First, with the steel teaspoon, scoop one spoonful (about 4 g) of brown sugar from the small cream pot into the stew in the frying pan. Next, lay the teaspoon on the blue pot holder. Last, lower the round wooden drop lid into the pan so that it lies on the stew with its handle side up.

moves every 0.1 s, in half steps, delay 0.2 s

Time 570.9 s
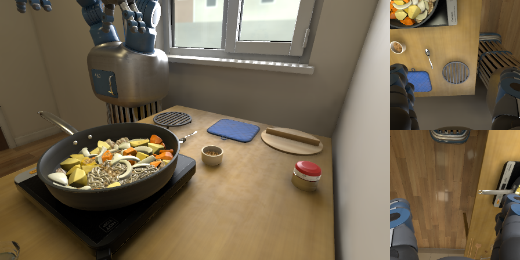C524 R369479438500600500585500448114t500428616i515570617m485570617e348408511 L446493420500600500415500552115t500572616i515429617m485429617e465398483

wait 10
R500502500 L500502500
R500510500e500512500 L500510500e500512500
R500522500e500524500 L501522502e501524502
R501532502e500534500 L501532502e501534502
R501540502e500538500 L500540500e499538498
R500550500e499542498 L500550500e497542495
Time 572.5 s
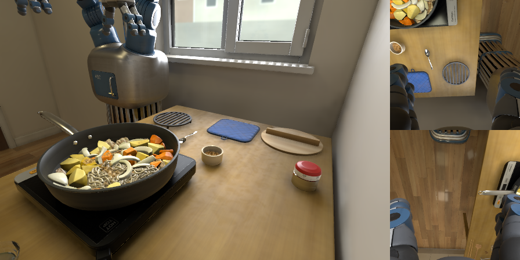C524 R369482438500600500585500448114t500428616i515570617m485570617e348413511 L446497420500600500415500552115t500572616i515429617m485429617e466403483

R500550500e499542498 L500550500e500542496
R500542500e500540500 L500544500e500542500
R500538500e501540502 L501538502e501540502
R501538502e500540500 L501538502e500540500
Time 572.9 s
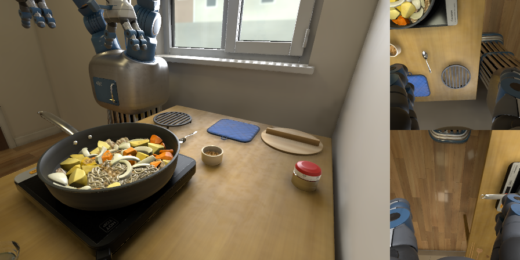C524 R369492438500600500585500448114t500428616i515570617m485570617e348420510 L446506420500600500415500552115t500572616i515429617m485429617e465410482

R501538502e500540500 L500538500e500540500
R500540500e500540500 L500540500e500540500
R500538500e500540500 L500538500e501540502
R500538500e500540500 L500538500e500540500
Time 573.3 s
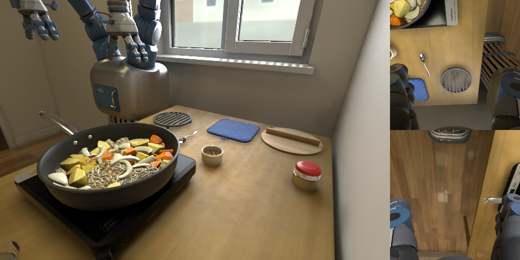C524 R369501438500600500585500448114t500428616i515570617m485570617e348431510 L446516420500600500415500552115t500572616i515429617m485429617e465421482

R500536500e500540500 L500538500e500540500
R500538500e500540500 L500540500e500540500
R501540502e500540500 L501540502e501540502
R501540502e500540500 L501538502e501540502
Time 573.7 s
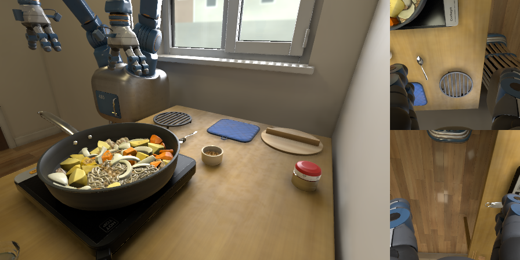C524 R369509438500600500585500448114t500428616i515570617m485570617e348437510 L446523420500600500415500552115t500572616i515429617m485429617e465427482

R500540500e500540500 L500538500e500540500
R500540500e500540500 L500540500e500540500
R500540500e500540500 L500540500e500540500
R501538502e500540500 L500538500e499540503
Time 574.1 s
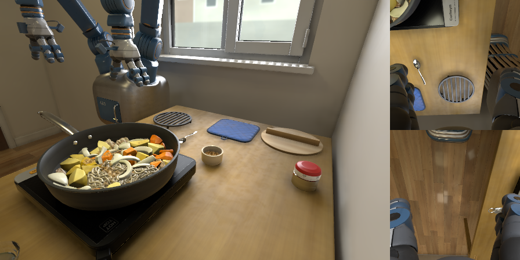C524 R369519438500600500585500448114t500428616i515570617m485570617e348448510 L446533420500600500415500552115t500572616i515429617m485429617e465438482

R501534502e501540502 L500534500e500540504
R500526500e501538502 L501528502e502538508
R500516500e501526502 L501516502e503524505
hold
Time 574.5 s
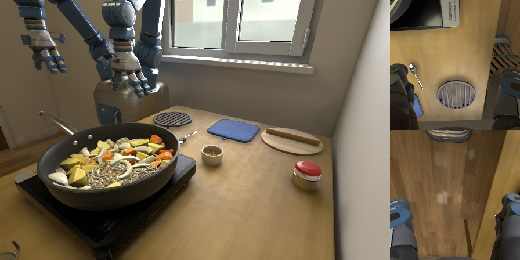C524 R369527438500600500585500448114t500428616i515570617m485570617e348457511 L446541420500600500415500552115t500572616i515429617m485429617e465447483

L500500500
hold
hold
hold
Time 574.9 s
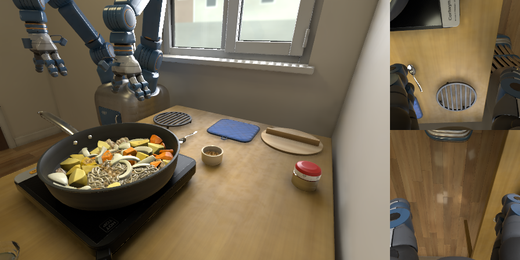C524 R369528438500600500585500448114t500428616i515570617m485570617e348458511 L446543420500600500415500552115t500572616i515429617m485429617e466448483

L504502503500504500500t500498500i500504500m500504500
L506504504500510500500t500491500i500509500m500509500
L512506503499518498500t500488500i500512500m500512500
L518508505499524498500t500489500i500511500m500511500
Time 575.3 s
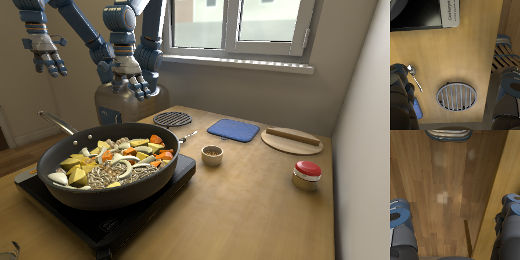C524 R369528438500600500585500448114t500428616i515570617m485570617e348458511 L446543420500600500416500554115t500571616i515432618m485432618e466448483

L520510506499530498500t500490499i500511499m500511499
L523512507498534496500t500489500i500511500m500511500
L523512507498536496500t500489500i500511499m500511499
L523512507498536496500t500489497i500512496m500512496
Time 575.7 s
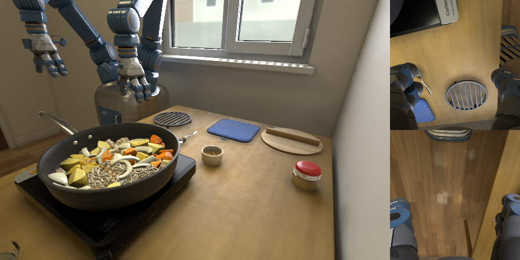C524 R369528438500600500585500448114t500428616i515570617m485570617e348458511 L450545421501600499428502570089t500557616i515446618m485446618e466448484

L523512507497536499500t500489495i500512494m500512494
L526512508499536498500t500488493i500513493m500513493
L526512508498538496500t500488494i500512495m500512495
L523510507498538496500t500489496i500512497m500512497
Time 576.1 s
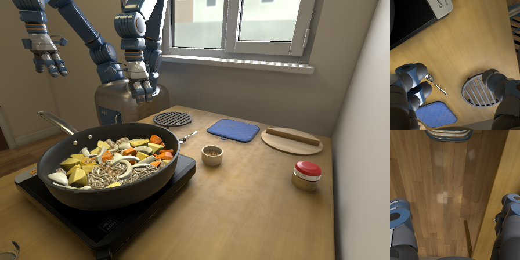C524 R369528438500600500585500448114t500428616i515570617m485570617e348458511 L455548423503600497450504586062t500544613i515460613m485460613e467448485

L523510507498536496500t500489498i500511499m500511499
L525512506498536496500t500490499i500511499m500511499
L525512506497536499500t500494499i500506499m500506499
L524512508499536498500t500494500i500505500m500505500
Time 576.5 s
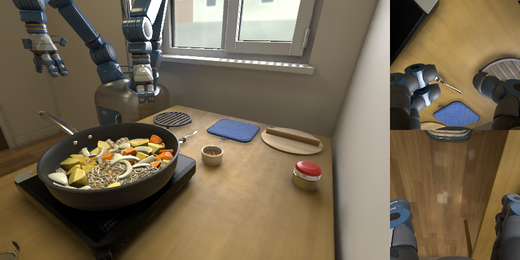C524 R369528438500600500585500448114t500428616i515570617m485570617e348458511 L460550424504600495473506596039t500532609i515471610m485471610e468448486

L524512508498536496500t500498499i500501499m500501499
L523512507498536496500t500494497i500504498m500504498
L523512507498536496500t500499500i500501500m500501500
L525512506498536496500t500496498i500504499m500504499
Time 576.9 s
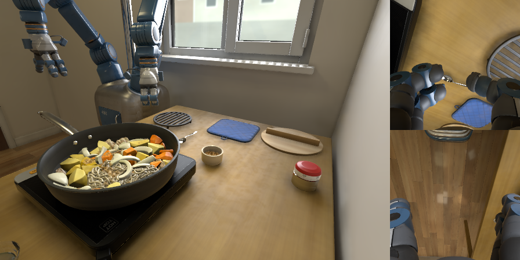C524 R369528438500600500585500448114t500428616i515570617m485570617e348458511 L466553425504600492504508600025t500525608i515478609m485478609e469448487

L526512508499536498500t500500501i500500501m500500501
L524510508499536498500t500498499i500501499m500501499
L523510507498538496500t500501501i500499501m500499501
L523512507498538496500
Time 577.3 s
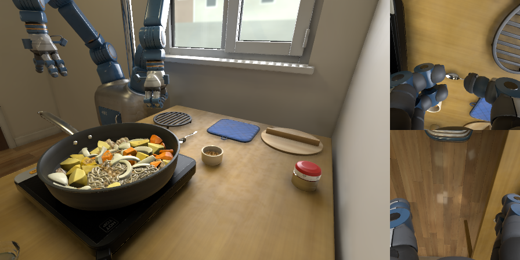C524 R369528438500600500585500448114t500428616i515570617m485570617e348458511 L470555427504599490527508596020t500522607i515480608m485480608e470448488

L525512506499536498500
L525512506499536498500t500500501
L525512506496536497500
L524512508496536497500
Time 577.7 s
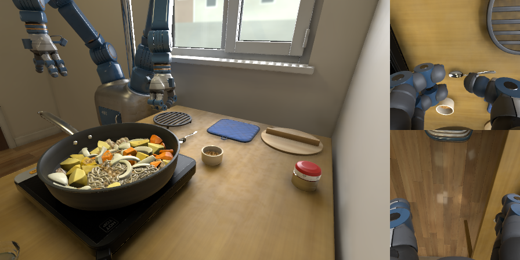C524 R369528438500600500585500448114t500428616i515570617m485570617e348458511 L476558428503599488553508584021t500523607i515479609m485479609e471448488

L524512508498538496500
L525512506498538496500
L525510506498536496500
L523510507498536496500
